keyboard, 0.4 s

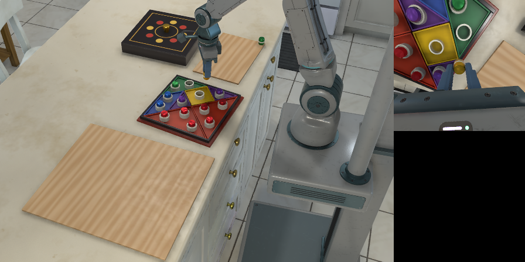R 35 1015 1351, -1 100 1, -17 -1 99, 23. Base. Camera 1096, 0 69 72, 100 0 0

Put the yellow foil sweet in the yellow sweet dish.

> a21 f9 s46 x3
